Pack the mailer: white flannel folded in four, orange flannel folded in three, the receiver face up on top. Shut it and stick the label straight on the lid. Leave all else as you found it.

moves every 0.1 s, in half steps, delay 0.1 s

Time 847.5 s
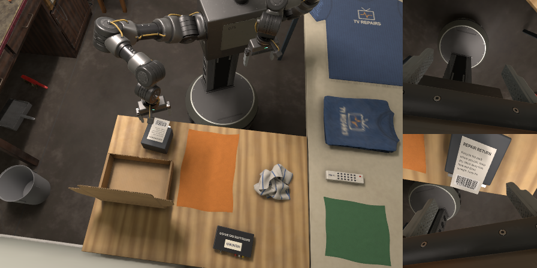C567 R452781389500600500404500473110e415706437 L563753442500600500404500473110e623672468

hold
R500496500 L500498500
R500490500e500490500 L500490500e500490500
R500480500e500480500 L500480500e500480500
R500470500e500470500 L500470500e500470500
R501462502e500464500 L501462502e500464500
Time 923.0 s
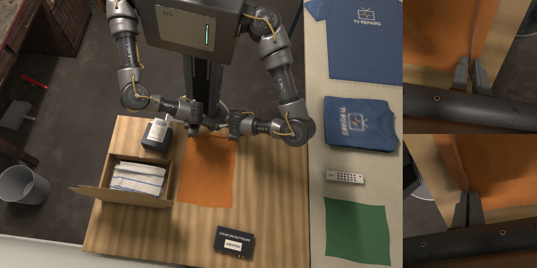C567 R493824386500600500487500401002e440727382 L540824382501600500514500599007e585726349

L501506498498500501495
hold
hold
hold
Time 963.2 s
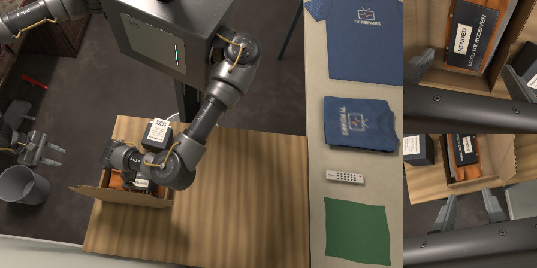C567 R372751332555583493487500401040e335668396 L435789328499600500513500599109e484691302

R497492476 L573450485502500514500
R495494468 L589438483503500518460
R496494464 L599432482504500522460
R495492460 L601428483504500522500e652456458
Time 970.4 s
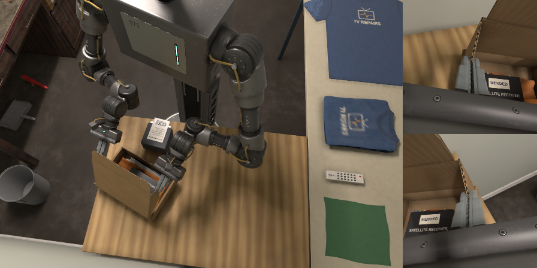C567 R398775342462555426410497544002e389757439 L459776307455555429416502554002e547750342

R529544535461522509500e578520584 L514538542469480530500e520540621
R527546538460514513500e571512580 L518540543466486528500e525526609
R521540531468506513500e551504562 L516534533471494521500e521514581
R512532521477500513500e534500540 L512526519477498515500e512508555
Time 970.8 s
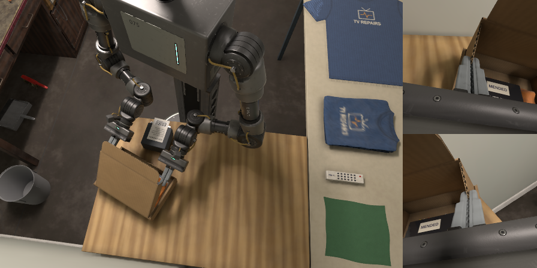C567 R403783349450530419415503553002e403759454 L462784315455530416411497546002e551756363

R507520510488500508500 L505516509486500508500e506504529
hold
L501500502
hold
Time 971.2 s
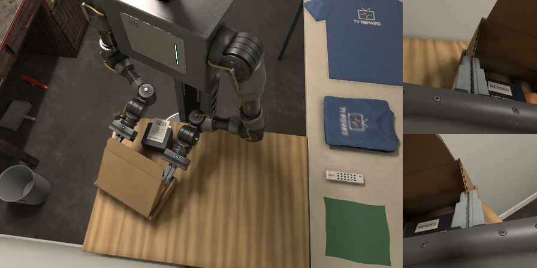C567 R404786350449523417415503553002e405759456 L463786316454523414411497546002e552757366

hold
R501500502500500500518
Re508500506
hold
hold
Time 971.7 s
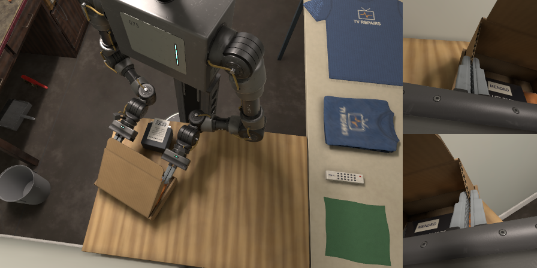C567 R404786350449523417415503553019e406759457 L463786317454524414411497546002e552757366

hold
hold
R501500502502500499500e506500507
R505496509504498499500e509498516
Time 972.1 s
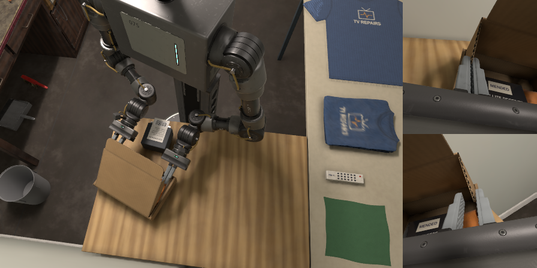C567 R404786350449524417415503553020e406759457 L463786317454524414411497546002e552757366

R505492517510496497500e501496527
R501486531518488497500
R493480540524478497500
R479474541530464498500
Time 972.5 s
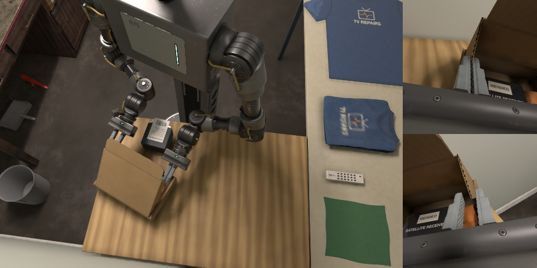C567 R405783356457534417411499546020e401757464 L463786317454524414412497547002e552757366

R464464535534452501480
R455450517534444503500
R457442502532444503500
R464442492526454503500
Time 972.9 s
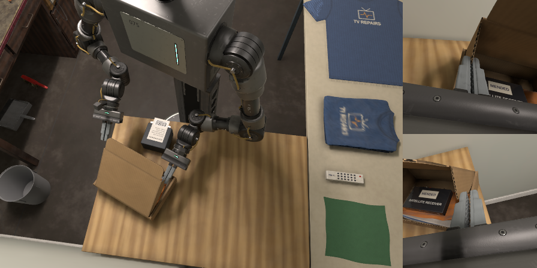C567 R397774360487553416401491510000e366743468 L463786317454524414411497546002e552757366

R475450486520464503500
R480450483517468501500
R485454484519468501500
R493460483520468503500
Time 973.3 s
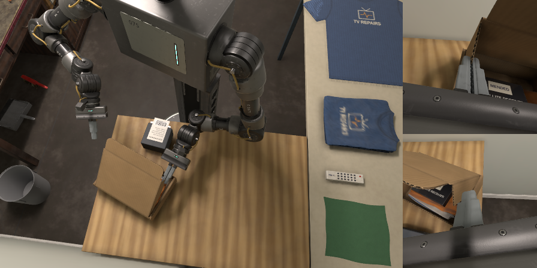C567 R393763357504563423402489486000e338719456 L463786317454524414412497546002e552757366

R500466479521468502500
R515470473523466502500
R543476463527460501500e478420350
R570484453528456502500e505436328
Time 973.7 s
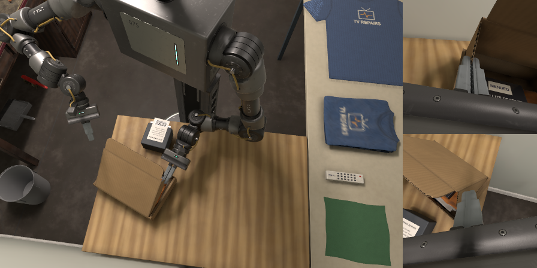C567 R397757352521573435408492461000e329701433 L463786317454524414411497546002e552757366

R588492446526460503500
R600498442522466504500
R605500445518476503500
R604502449513484501500
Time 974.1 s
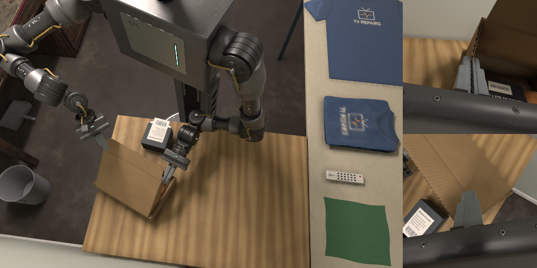C567 R416756340532582453420497440000e337695400 L463786317454524415412497546002e552757366

R605502451508488500500
R601506454504490501500e582498400
R595508460504492501500
R582514472
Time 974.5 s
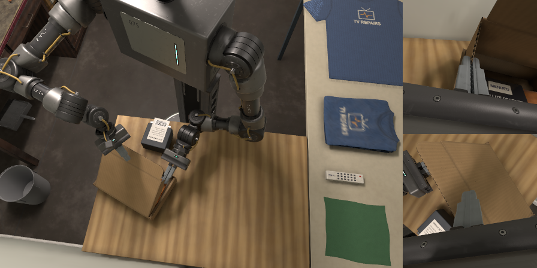C567 R436758331535584460425500434000e353695380 L463786317454524414412497547002e552757366

R566518490500502500500
R549524503498508499500
R533528513495518495500
R522534519494526493500
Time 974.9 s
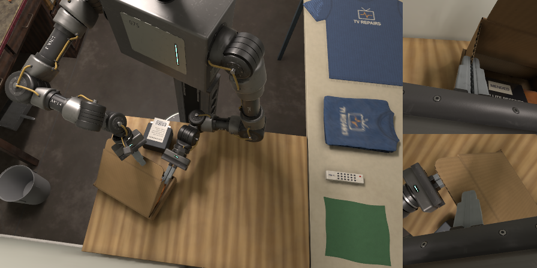C567 R447762330534584457421500438000e362700374 L463786317454524414411497546002e552757367

R519538522492532494500
R516540520490534495500
R514542521490534495500
R507540519493532496500e523554521
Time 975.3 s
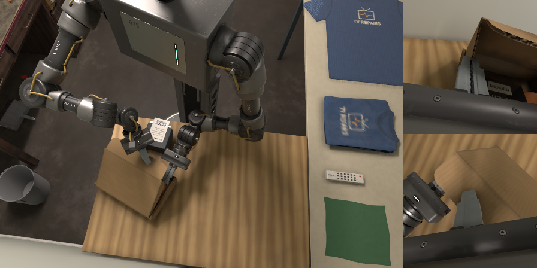C567 R450769333525579444409499458000e367712378 L463786317454523414411497546002e552757367

R504538513493530496500e522546519
R502530508495524497500e515536516
R502518506499510498500e508522512
R502502508504496499500e499500502
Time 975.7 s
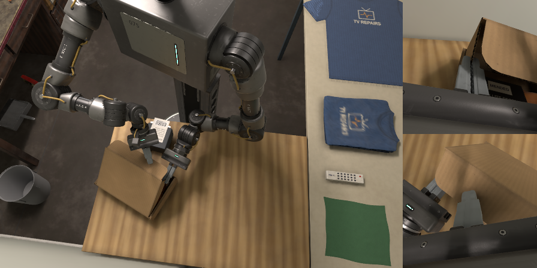C567 R450773335517576437404499473000e370719381 L463786317454523414412497546002e552757367

R503488510507482502500
R504480513509474502500
R503482512509478502500
R500488506507486502500
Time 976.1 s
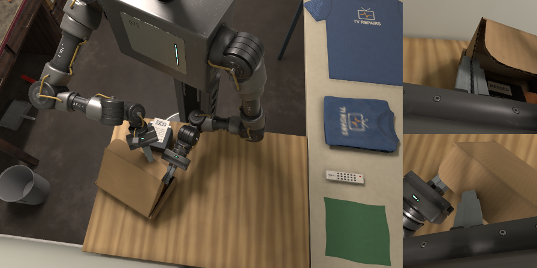C567 R451770336524579443408500460000e368714378 L463786317454524414412497547002e552757366

hold
R501498502
hold
hold
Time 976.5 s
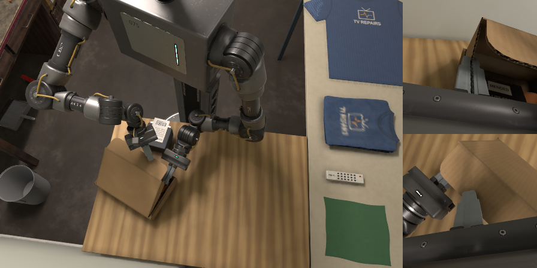C567 R451769337525580445409500458000e369713377 L463786317454524414412497547002e552757366

L500498500498500501518
hold
Le499502513
hold
hold
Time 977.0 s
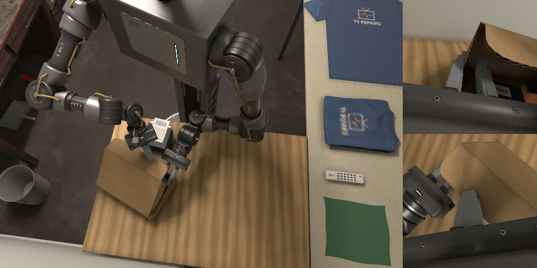C567 R451769337525580445409500458000e369713377 L463786317454523414412497547020e553757368

L504498507502500499500
L508496512505502496500e515498516
L518490518509510489500e542490515
L529486521512520484500e567478502
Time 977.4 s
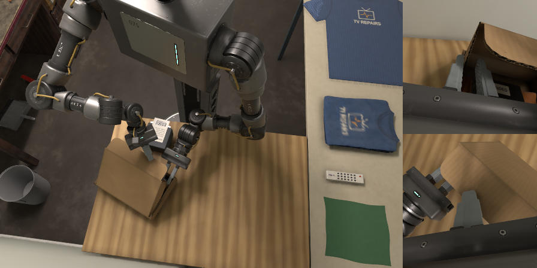C567 R451769337526580445409500458000e369713377 L464785318454526415412497547020e556756370

L539484514511534480500e599456459
L546484501510548476500e617430408
R500504500 L541488484507560475500e622398359
R502506501 L532496468505566476480
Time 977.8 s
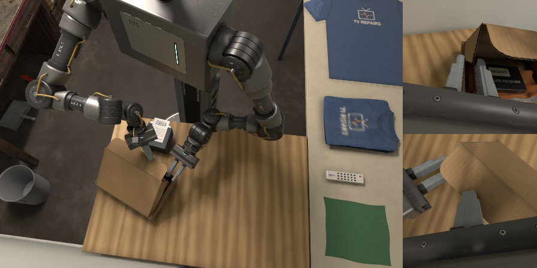C567 R451769337525580445409500458000e369713377 L472782320438540432428505569020e578743354

R503512503499502498500 L514504448503568474500
R504518507498504499500 L499508430503570474500
R504524513498506499500 L483514413505570474500
R506528515498506501500 L477518405506570471500
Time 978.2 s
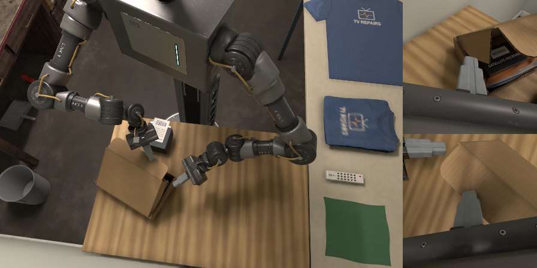C567 R452771338525579444409500459000e369717380 L473782309422553466468514594000e585719325

R506530515498506501500 L473518399506570471500
R508528514498506499500 L471516400506570471500
R508528514499506498500 L464516410507564473500
R508528512499506498500 L452516426506558477500e349468414
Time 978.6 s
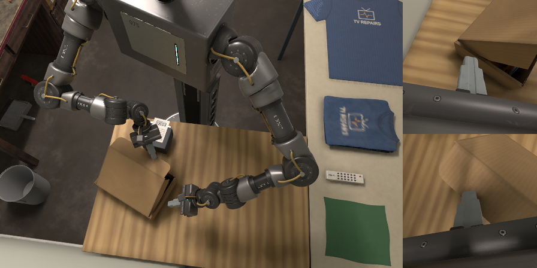C567 R454777341523578442407500463000e370723384 L468786290427568505518512598000e567710305

R505526511498506499500 L435518456505546482500
R503524510498506499500 L417522480504536484500
R503524510498506501500 L404528507502528487500
R502524508500506500500 L395530520499524490500
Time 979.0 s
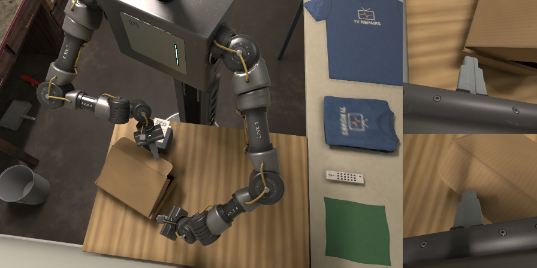C567 R455782343521577440406500467000e370724386 L454791283440575528548505588000e536707296

R502524508500506500500 L395534526500520492500
R502524508498504499500 L397536525500518492500
R502520506498504499500 L413542523500516494500
R501514504 L433548519500512494500
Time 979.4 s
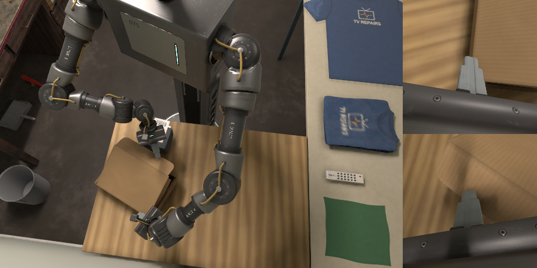C567 R456787345519577439405500470000e371722383 L433798288449578537560502580000e503709301

R501510502 L461554515499506496500
R501506502501502502500 L481552512
L501544510499500498500
L505532511
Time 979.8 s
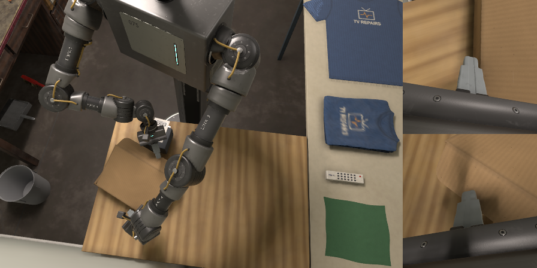C567 R456789345518577438404500472000e372723383 L426808291452579539564500577000e485715313

L507518509498500501500
L506508507
L504502505500500500500
hold
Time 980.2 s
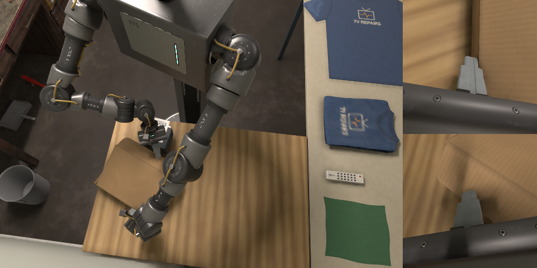C567 R456789345518577438404500472000e372723383 L427811293452579539564501577000e487716313

hold
R496504495
R493508491498504499500
R487514483496510499500
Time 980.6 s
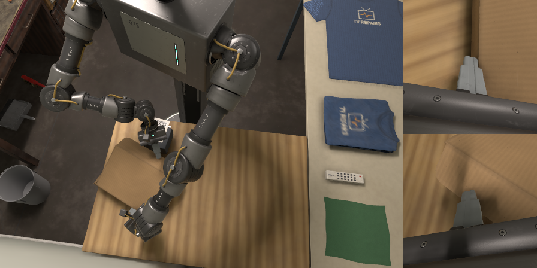C567 R456789345518577438404500472000e372723382 L427811293452579539564501577000e486716313

R483518476496514499500
R481518470496514499500
R479518469496512501500
R478516467
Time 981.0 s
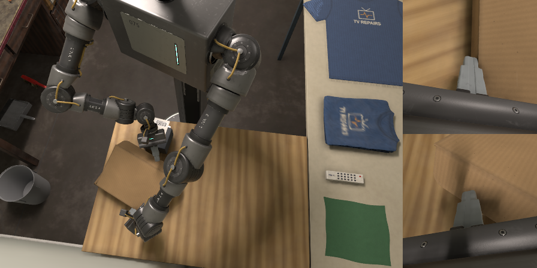C567 R453792341514575435402501480000e374722381 L427811293452579538564501577000e486716313

R479516469e499496496
R482520474
R488524481
R493530491
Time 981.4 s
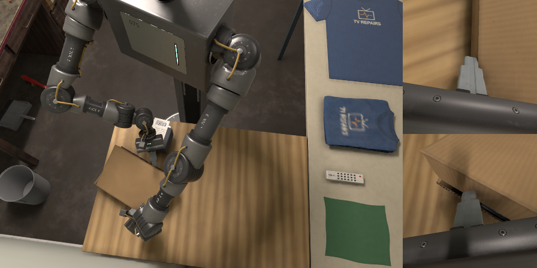C567 R451795337513575435402500481000e374722380 L427811292452579538564501577000e487716313

R498534499
R501536502
R501534504
R503526510
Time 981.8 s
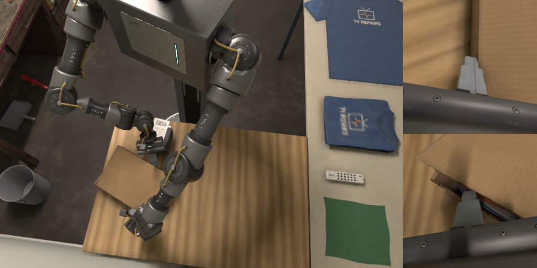C567 R451801338513574434402500481000e377724380 L427811292452579538564501577000e487716313

R506518515
R510510522e510518512
R511500524e507516510
R510482522
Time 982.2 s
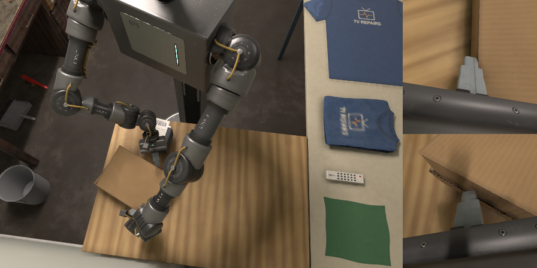C567 R453804341512575434402500482000e379727382 L427811293452579539564501577000e487716313

R509462516
R502448506 L502498499
R495444497502496501500
R480454483507488502500e445514555
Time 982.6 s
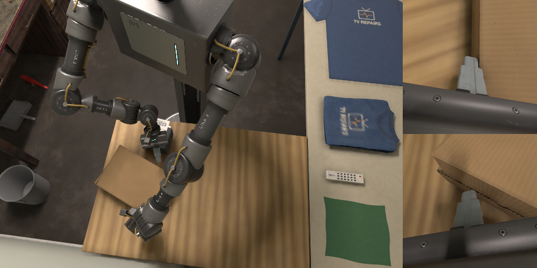C567 R454796344512575435402500482000e375725382 L427811293452579539564500577000e487716313

R462470467511480503500e439522571
R442488456516474504500e450506550
R432498453519470507500
R445502462518476505500
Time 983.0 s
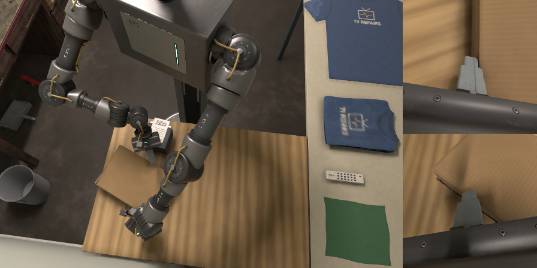C567 R446791337519580443405500467000e365726392 L427811293453579539564501577000e487716313

R463500473514482504500
R482500488
hold
hold
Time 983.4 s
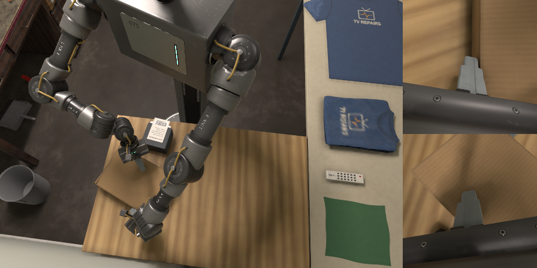C567 R439791332523585452410500457000e363722390 L427811293452579539564500577000e487716313

R500500500
hold
hold
hold
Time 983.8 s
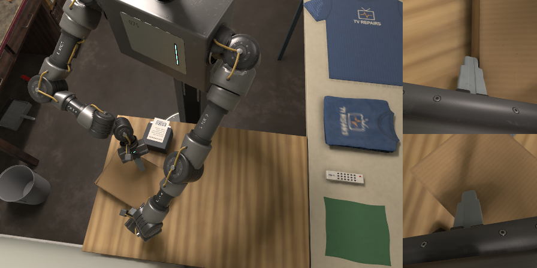C567 R439791332523585452409500457000e363722390 L427811293453579539564500577000e487716313

R502500499
hold
hold
hold
R501504502 L499500498
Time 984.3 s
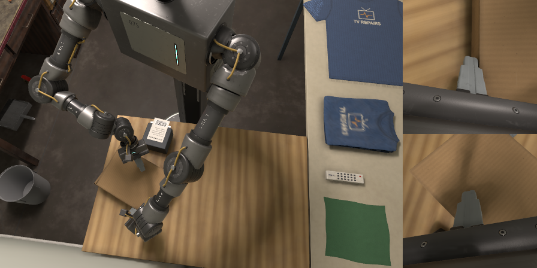C567 R439791332522585452409500458000e363722389 L427811293453579539564500577000e487716313

R501510504 L497496497
R502518506 L495484495
R504520505 L494466493
R504522505 L495444491500496500500
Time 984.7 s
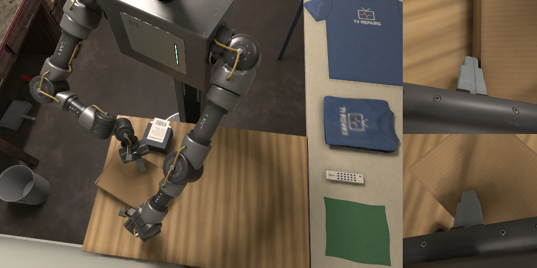C567 R439794333522585452409500458000e364724391 L426808292453579539564500577000e487714311

R505522505 L497424488499490498500
R505524505 L505416482499478496500
R506526507 L514422477498464494500
R506530507 L521438473498448494500
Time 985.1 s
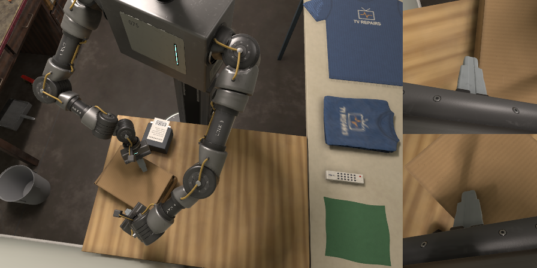C567 R440799334522585452409500458000e365726393 L427793289449581531552500586000e507710300

R508532506 L525452472498438492500e608512486
R506532507 L525462472498438492500
R505528505e510506499 L522466475498444494500
R503522503e508504498 L518476482499458496500
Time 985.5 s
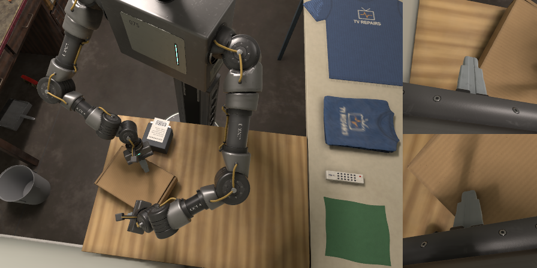C567 R441805335522585452409500458000e367729394 L432784283446584507512500599000e526712298

R502514501 L511484488499472496500
L505494495
L501498498500496500500
L500500500
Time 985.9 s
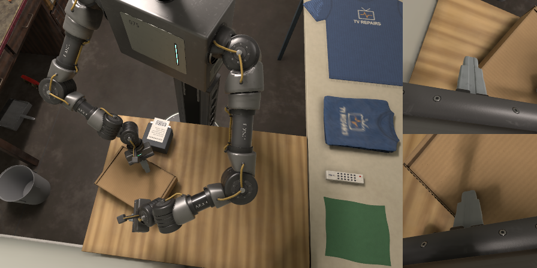C567 R442807335523585452409500457000e367729394 L433782281447585499499500600000e528712298

hold
hold
R500492500
R500478500499498502500 L499500498
R498456499490490509500 L502500493500498500500
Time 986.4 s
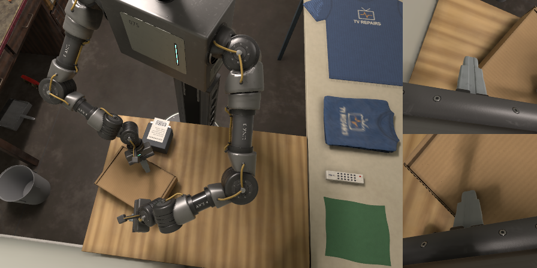C567 R442806335522585452410500457000e367729393 L433782281447585500499500600000e529713299

R498442501480482516530 L507502488
R500442506469474523500e476470490 L510504483500496500500
R500452515463468529500 L510506478500494500500
R498462523461466532500e485484498 L510508476500494500500
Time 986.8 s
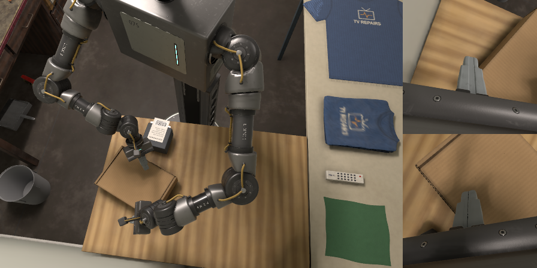C567 R442795336520579442418481446014e362723392 L434783279447585499497500600000e529712298

R496476530465468529500e496510514 L510506478500494500500
R497486534466472526500e508532527 L509504481
R498490536468474526500e516548541 L510504483500496500500
R498488544463470529500e520558555 L511506480500494500500
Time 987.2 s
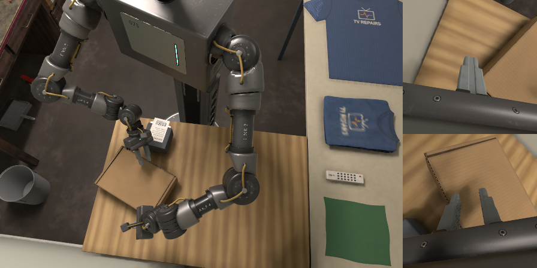C567 R441790342519567429437452438030e363727396 L436784274447585497494500600000e530712298

R497490555456466534500e515566583 L512508476500494500500
R497490563450462537500e505568613 L513508471500494500500
R499488569447458540500e492558638 L512506469498492501500
R498488567449460540500e483538636 L513506471498492501500
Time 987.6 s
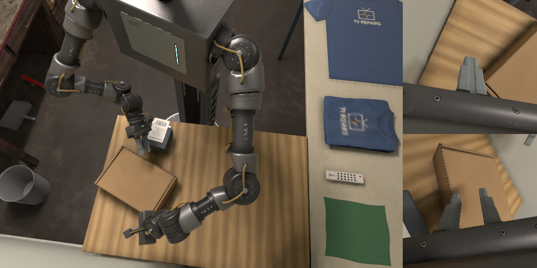C567 R441788353525550417467424444030e363739416 L439786269447585495490500599000e530712298

R499490556459468531500e485518606 L512506478499494498500
R501494539471478521500e489508570 L508504483
R502496516484488511500e495502533 L504502493500498500500
R501500504
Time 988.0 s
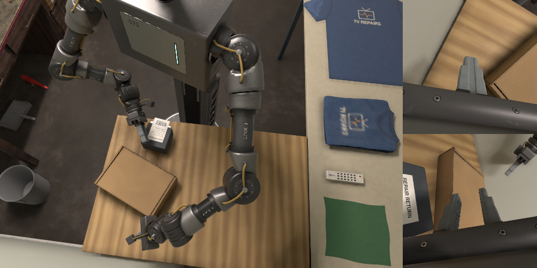C567 R441786363534534412494408462030e360742432 L441787265448585492486500599000e530712298

L502502499
hold
hold
hold
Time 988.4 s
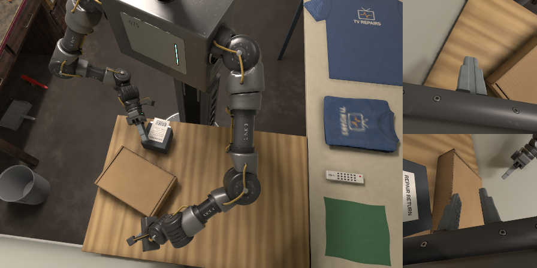C567 R441786363535533412495407463030e360741432 L441787265447585492486500599000e530712298

hold
R500500500
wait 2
B499500499
B491500496
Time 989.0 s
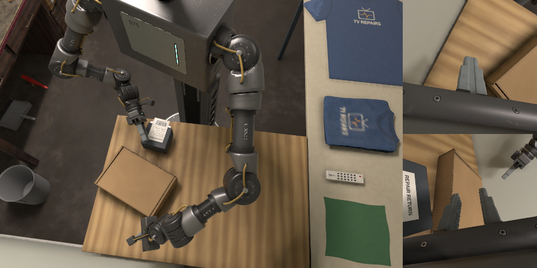C567 R441786363535533412495407463030e361741432 L441787265447585492486500599000e530712298

B477500490
R502498506 B462500484
B450501480
B443501476
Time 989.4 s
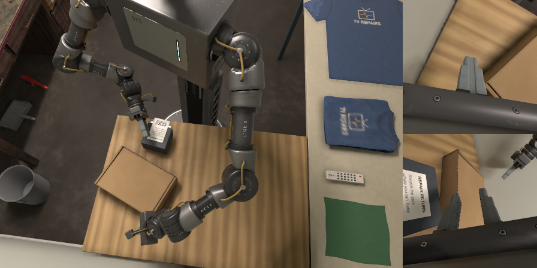C567 R444787374532533411493407463030e368741451 L439788275447585495490500599000e531712308

R502498506 L500494506 B441501476
B444501477
B451501478
L499504496 B464500483
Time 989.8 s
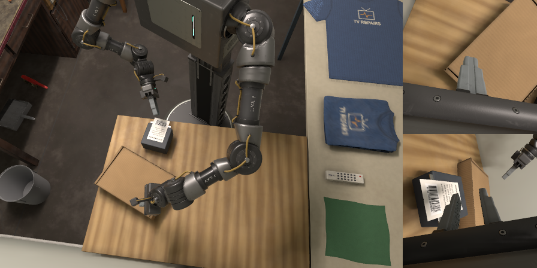C567 R453786399525533409491407464030e382741479 L441787301447585498497501600000e534712325

L501504496 B478500490
hold
R498502492
L496506493
